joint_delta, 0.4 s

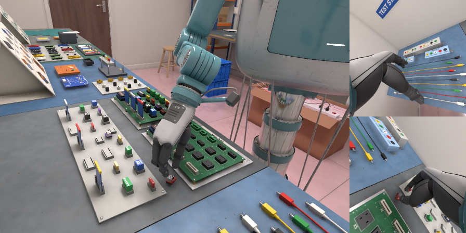R joints 9 19 -24 101 -4 -69 42, 457 -224 39, 1 1 -100, 97 -23 1, 8, tips 15 30 124, 15 63 125, 6 44 74. L joints 71 32 -64 114 42 -98 67, 491 113 307, 0 0 -100, -100 0 0, 96, tips 15 12 123, 21 -106 124, 4 -106 125. Torso joints 427. Base. Camera 801 -83 356, -82 -33 -47, -40 91 5

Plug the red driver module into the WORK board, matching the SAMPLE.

R500446511486407450579501t500500500i500500500m500500500 B500500500
